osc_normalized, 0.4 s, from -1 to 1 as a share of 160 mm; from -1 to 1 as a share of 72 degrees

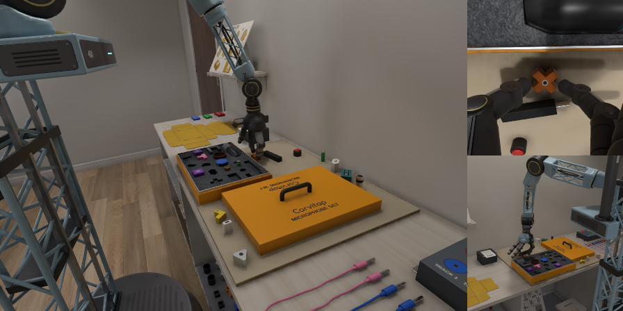R 647 293 806, 0 2 -100, -10 99 2, 37, tips 0 -32 176, 30 122 160, 0 29 178, -30 125 157. Base. Camera 353 -745 1242, 17 91 -39, 97 -22 -9

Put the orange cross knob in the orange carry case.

[0.001, 0.000, -0.087, 0.000, 0.000, 0.000, 0.66, 0.000, 0.029, 0.000, 0.000, -0.008, 0.008, 0.000, -0.031, -0.004, 0.000, -0.004, -0.001, 0.000, 0.000, 0.000]
